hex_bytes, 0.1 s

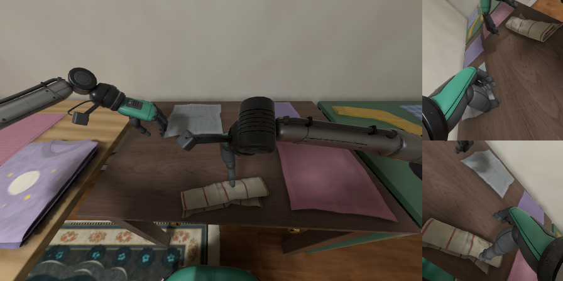R 37 337 224, 2 99 -13, -10 14 99, 96, tips 15 -9 124, 21 102 126, 4 102 125, -12 103 121, -28 101 104. L -210 331 362, 1 99 15, -100 2 -9, 29, tips 15 -25 124, 21 -69 126, 4 -69 125, -13 -69 122, -28 -72 109. Base. Head 3 32. Camera 1196, -2 72 69, 100 3 0

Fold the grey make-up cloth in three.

80080080080080080000B80080080080080080080080080080080080080080080084B7FF7F5800800800B1480080080080080080080080080080080080080080080084F80F7FF800800
